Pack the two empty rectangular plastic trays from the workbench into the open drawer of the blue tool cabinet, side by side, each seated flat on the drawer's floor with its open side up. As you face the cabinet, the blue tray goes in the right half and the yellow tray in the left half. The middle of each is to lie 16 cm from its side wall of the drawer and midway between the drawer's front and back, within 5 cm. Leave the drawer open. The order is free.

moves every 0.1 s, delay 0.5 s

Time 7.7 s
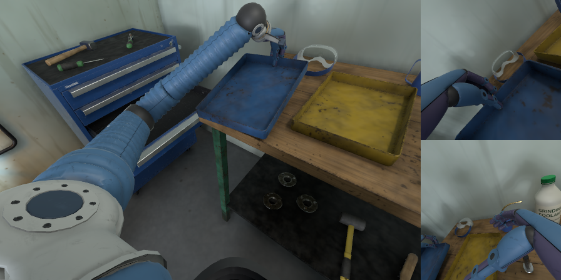C543 R634542349435545562572509569116t515473639i523611642m506611642r489611637e666596206 L553577440520595523436530430001t516465645i524448642m506449642r489451638e425598388 E541537

L499490498
hold
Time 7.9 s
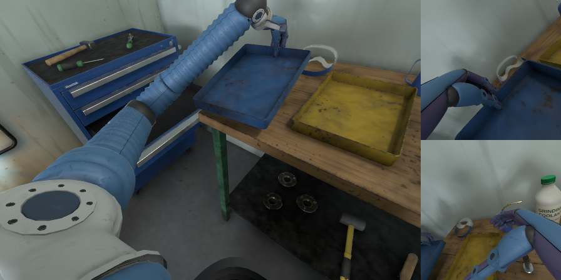C543 R634542349435545562572509569116t515473639i523611642m506611642r489611637e666596206 L553568439521595523436532430001t516465645i524448642m506450642r489451638e427595389 E541537

hold
hold
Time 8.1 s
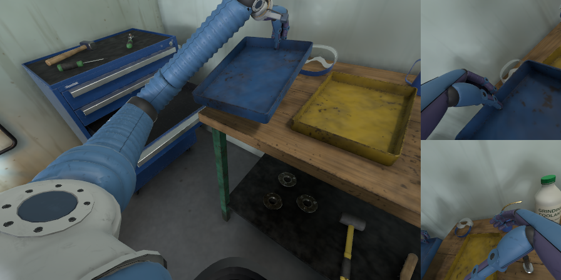C543 R634542349435545562572509569116t515473639i523611642m506611642r489611637e666596206 L553563439522595524436532430001t516465645i524448642m506450642r489451638e429592390 E541537

L496497498499501500500
L490498498500503500500
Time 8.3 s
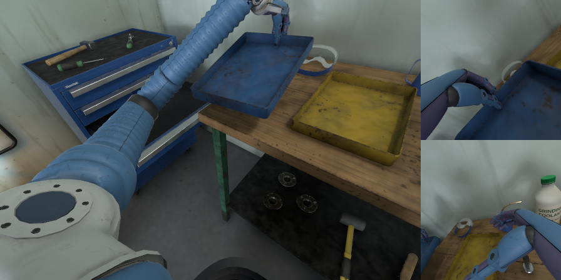C543 R634542349435545562572509569116t515473639i523611642m506611642r489611637e666596206 L553561439521595524436532430001t515465645i523448642m506450642r490451638e429592391 E541537

L481499498501505499500
L474500498501507499500t500476495m500506497
